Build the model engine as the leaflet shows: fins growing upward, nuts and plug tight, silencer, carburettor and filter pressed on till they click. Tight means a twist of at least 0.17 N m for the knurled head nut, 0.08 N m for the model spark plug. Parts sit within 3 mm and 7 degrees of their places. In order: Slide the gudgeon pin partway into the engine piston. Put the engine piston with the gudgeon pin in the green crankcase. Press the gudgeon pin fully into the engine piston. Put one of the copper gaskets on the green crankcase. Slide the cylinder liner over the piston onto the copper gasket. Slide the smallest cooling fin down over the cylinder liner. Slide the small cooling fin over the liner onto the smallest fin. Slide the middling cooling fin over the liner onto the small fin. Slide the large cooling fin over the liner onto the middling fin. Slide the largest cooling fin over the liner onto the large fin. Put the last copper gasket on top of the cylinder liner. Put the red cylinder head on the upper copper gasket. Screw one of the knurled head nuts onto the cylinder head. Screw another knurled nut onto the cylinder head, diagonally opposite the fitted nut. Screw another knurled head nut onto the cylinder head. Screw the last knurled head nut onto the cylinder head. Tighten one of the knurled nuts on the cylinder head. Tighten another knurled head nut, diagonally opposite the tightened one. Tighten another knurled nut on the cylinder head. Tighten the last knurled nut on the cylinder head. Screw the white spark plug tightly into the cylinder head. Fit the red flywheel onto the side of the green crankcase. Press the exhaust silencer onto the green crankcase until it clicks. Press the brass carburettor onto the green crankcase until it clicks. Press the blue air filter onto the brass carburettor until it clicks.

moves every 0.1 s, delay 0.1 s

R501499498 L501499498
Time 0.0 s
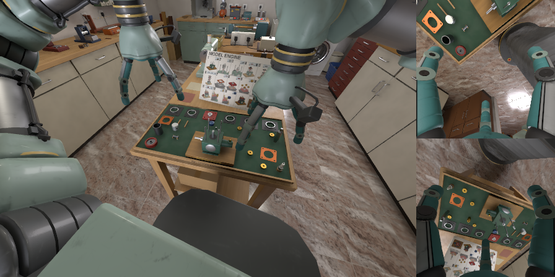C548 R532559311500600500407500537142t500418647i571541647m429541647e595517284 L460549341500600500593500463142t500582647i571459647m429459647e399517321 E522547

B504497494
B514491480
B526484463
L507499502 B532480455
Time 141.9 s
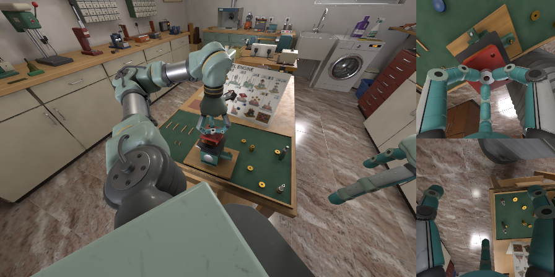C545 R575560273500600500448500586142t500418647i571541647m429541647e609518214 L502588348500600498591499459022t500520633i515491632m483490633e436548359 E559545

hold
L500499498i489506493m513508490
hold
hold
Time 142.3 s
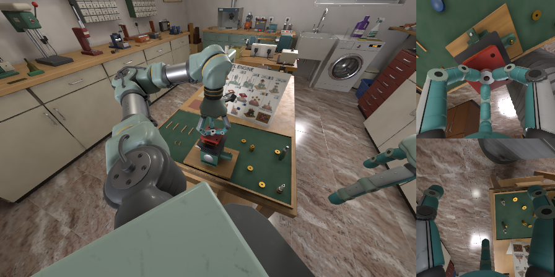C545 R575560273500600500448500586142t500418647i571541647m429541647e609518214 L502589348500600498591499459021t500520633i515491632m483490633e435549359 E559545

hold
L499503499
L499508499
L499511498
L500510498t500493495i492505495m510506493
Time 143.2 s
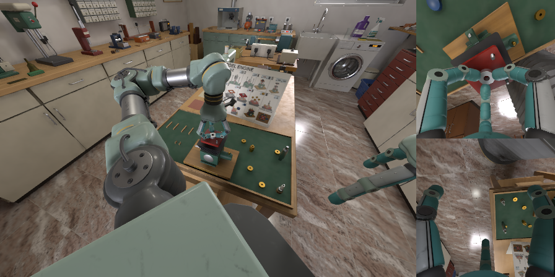C545 R575560273500600500448500586142t500418647i571541647m429541647e609519214 L502594348501600498591499459022t500521633i515491633m483490633e434550359 E559545

Lt500505500i504497500m496497500
Lt500505500i507496500m495497500
hold
hold
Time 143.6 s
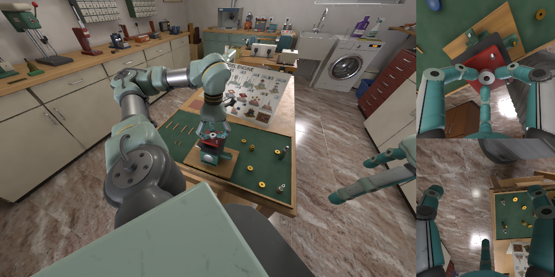C545 R575560273500600500448500586142t500418647i571541647m429541647e609518214 L502594348500600498591499459032t500526633i519488633m479488633e434550359 E559545

hold
hold
hold
L500491499
L500483499
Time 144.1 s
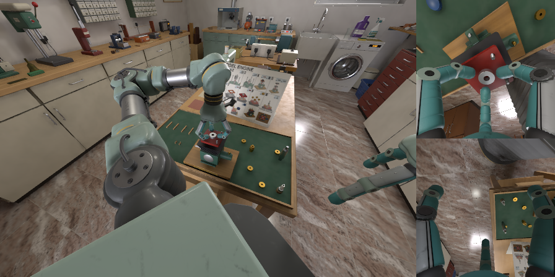C545 R575560273500600500448500586142t500418647i571541647m429541647e609518214 L502594348500600498591499459038t500527633i523486633m477487633e434550359 E559545

L500477499
L500478499
L499485498
hold
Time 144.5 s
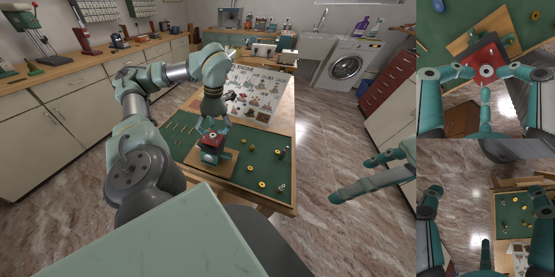C545 R575560273500600500448500586142t500418647i571541647m429541647e609519214 L502587348501600498591499459038t500527633i523486633m477487633e436548359 E559545

hold
L500498499
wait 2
Lt500502502i502499502m498499502
Lt500512509i512493510m488493510
Lt500533515i529483515m471483515
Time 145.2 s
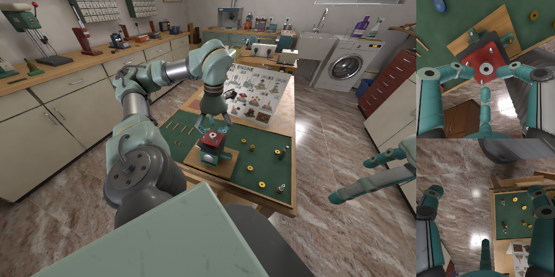C545 R575560273500600500448500586142t500418647i571541647m429541647e609518214 L502586348500600498591499459039t500528633i524486633m477486633e436548359 E559545

Lt500544511i538478511m461478511
Lt500539503i534481503m466481503
Li521488498m479488498
Lt500509498i509495498
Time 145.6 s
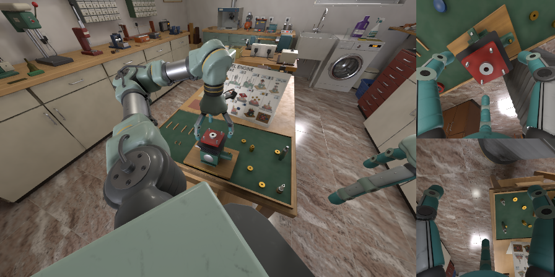C545 R575560273500600500448500586142t500418647i571541647m429541647e609518214 L502586348500600498591499459127t500573648i562464648m438464648e436548359 E559545

hold
Lt500501500
hold
L502498499501498500500t500488500i492504500m508504500
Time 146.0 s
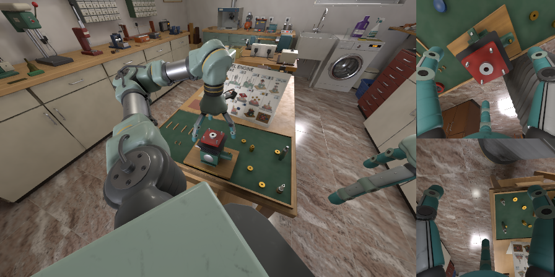C545 R575560273500600500448500586142t500418647i571541647m429541647e609518214 L502586348500600498591499459142t500582646i570459646m429459646e436548359 E559545

L506497499501495500500t500487500i489506500m511506500
L512495499500490500500t500489500i490506500m510506500
L518494500500486500500t500493500i490506500m509506500
L524494501500481500500t500495500i490506500m510506500e524490508
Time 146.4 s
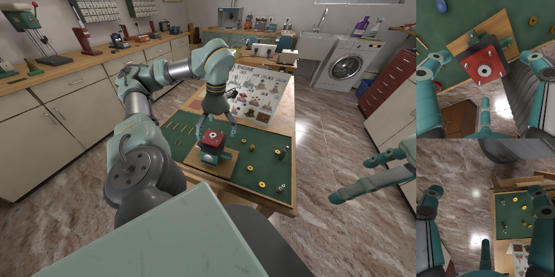C545 R575560273500600500448500586142t500418647i571541647m429541647e609519214 L505586348501600498594499465121t500568647i559466647m440466647e438548360 E559545

L529495501500477500500t500495500i490506500m510506500e528492510
L532498502500473500500t500495500i490506500m510506500e531493510
L533502501500472500500t500493500i490506500m510506500e534495509
L534505502501471500500t500492500i490506500m510506500e533499509
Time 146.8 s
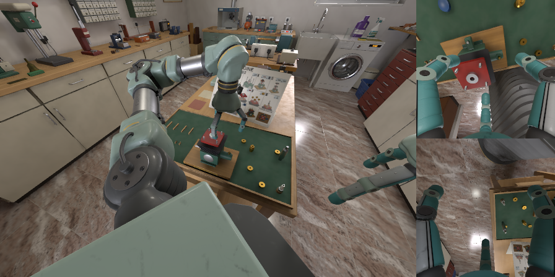C545 R575561273500600500448500586142t500418647i571541647m429541647e609519214 L516585350501600498600499495093t500560647i545474647m454474647e449545364 E559545

L535507501501471500500t500491500i490506500m510506500e534500508
L535508501500471500500t500491500i490506500m510506500
L535509502500471500500t500492500i489506500m511506500
L535509502500471500500t500490500i489506500m511506500
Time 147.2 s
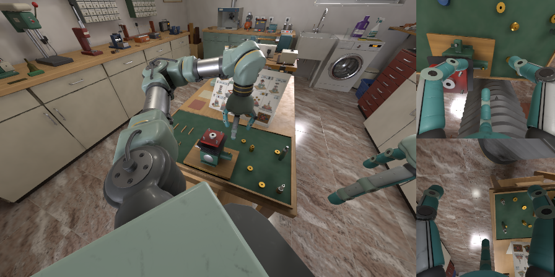C545 R575561273500600500448500586142t500418647i571541647m429541647e609519214 L526588350501600499597500525071t500550647i535480647m465480647e458545366 E559545

L535509502501471500500t500488500i491505500m510506500
L535509501501471500500t500488500i495503500m505503500
L535509502501472500500t500487500i497502500m504502500
L534509502500472500500t500498499i497502499m504502499
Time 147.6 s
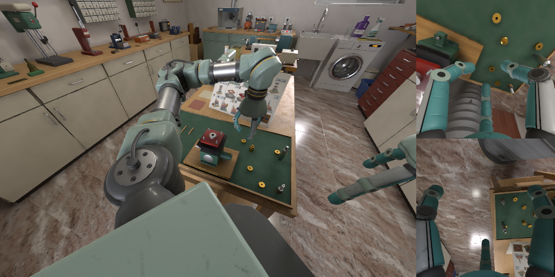C545 R575561273500600500448500586142t500418647i571541647m429541647e609519214 L538591351500600499583500556046t500536647i525486647m475486647e469546367 E559545

L534509502500471500500t500495498i490506497m510505497
L534509501500471500500t500498500i499501500m502501500
L535509501500471500500t500492499i494503498m506503498
L535509501500472500500t500499501i504497501m495497501
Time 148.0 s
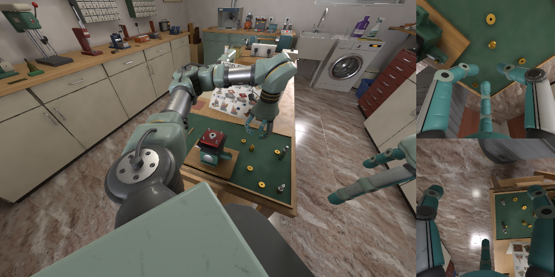C545 R575561273500600500448500586142t500418647i571541647m429541647e609519214 L550595353500600499560501580033t500530646i520489646m481489646e481549367 E559545

L535509502501471500500t500498501
L535509502501471500500t500500501
L535509502501471500500m498499501
L534510501500472500500
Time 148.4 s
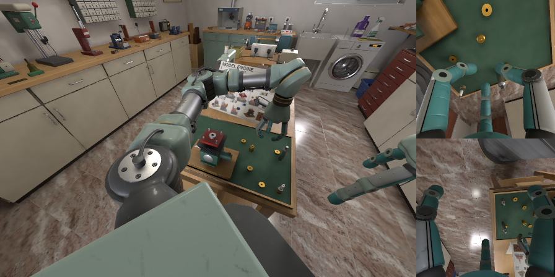C545 R575561273500600500448500586142t500418647i571541647m429541647e609518214 L562598354500600499530501595037t500527647i522487646m477486646e492552365 E559545

L533511501500472500500
L530513501501474499500
L527515501501477499500
L522519501501482500500
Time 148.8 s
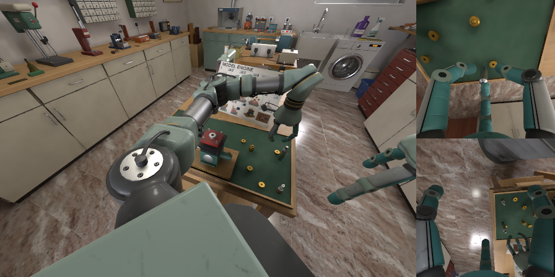C545 R575561273500600500448500586142t500418647i571541647m429541647e608518214 L573603354500600499499501600038t500527647i523486646m477486647e503555362 E559545

L518523500500486500500
L514525500500489500500
L511524500500491499500
L508519499500493499500
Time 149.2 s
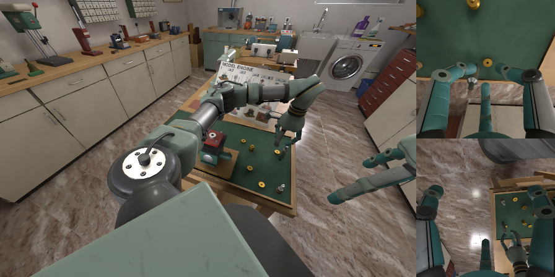C545 R575561273500600500448500586142t500418647i571541647m429541647e608518215 L579612355500600499481501598038t500527647i523486646m477486647e509562359 E559545

L506514499501495500500
L504508499501497500500
hold
hold
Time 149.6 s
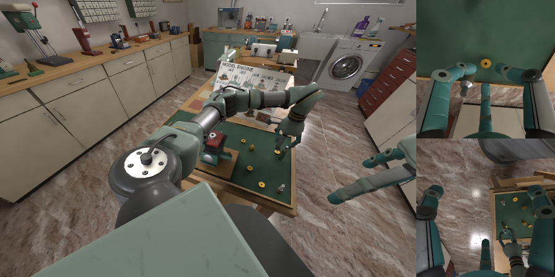C545 R574561273500600500448500586142t500418647i571541647m429541647e608518215 L581616355500600500476500597038t500527647i523486646m477486647e511564358 E559545

hold
hold
L499507499
L498515499500499500500
L498522499
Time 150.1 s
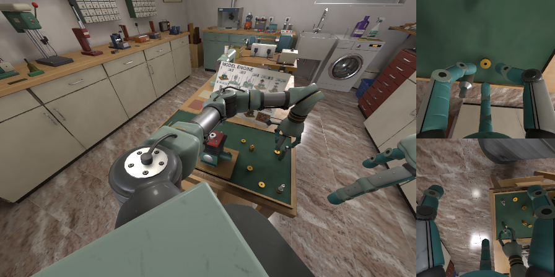C545 R575560273500600500448500586142t500418647i571541647m429541647e608518215 L581617355500600500476500597038t500527647i523486646m477486647e511565358 E559545

L498523499
L498521499
L499517499
hold
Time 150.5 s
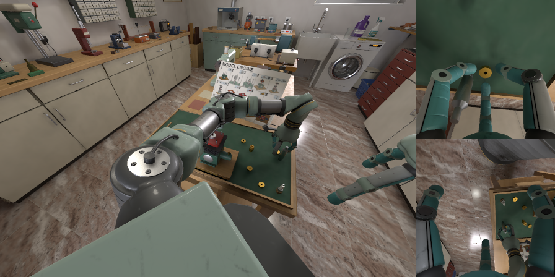C545 R575561273500600500448500586142t500418647i571541647m429541647e608518214 L581625356500600500475500597038t500527647i523486646m477486647e510569358 E559545

L500504498
hold
Lt500495500i497502501m504502500
Lt500494500m505503500
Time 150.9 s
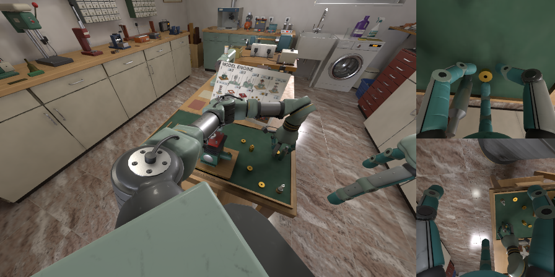C545 R575561273500600500448500586142t500418647i571541647m429541647e608518215 L581627355500600500475500597036t500526647i522487647m477487647e510571357 E559545

Lt500494500i496503500m505503500
L499498499t500494500i495503500m505503500
Lt500494500i495503500m505503500
Lt500494500i495503500m505503500
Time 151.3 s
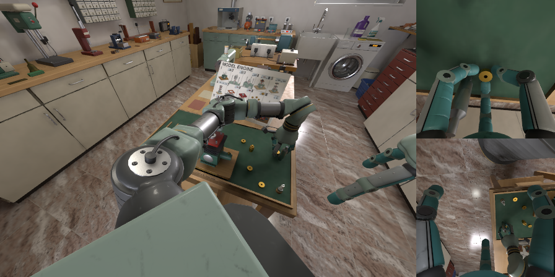C545 R575561273500600500448500586142t500418647i571541647m429541647e608518214 L581627355500600500475500597023t500519647i518490647m483490647e510571357 E559545

Lt500500499i495503499m501501499
Lt500496498i496503498m505503497
Lt500492496i491505495m510506494
Lt500490496i490505494m512507494
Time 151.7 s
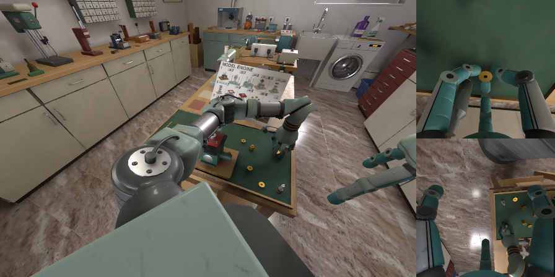C545 R575561273500600500448500586142t500418647i571541647m429541647e608518214 L581627356500600500475500597020t500518647i516491647m484490647e510571357 E559545

hold
hold
L499489499
L497479498500498499500
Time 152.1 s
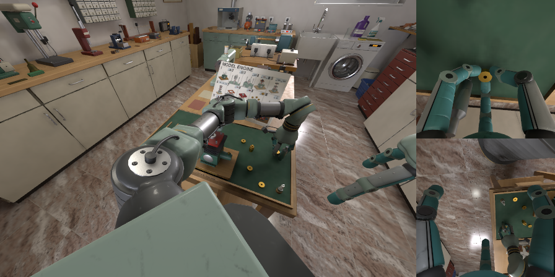C545 R575561273500600500448500586142t500418647i571541647m429541647e608518214 L580627355500600500475500597019t500516647i515492646m484491647e510571357 E559545

L493464498500496499500
L488454498500493500500
L482450498500490500500
L476453497500485500500
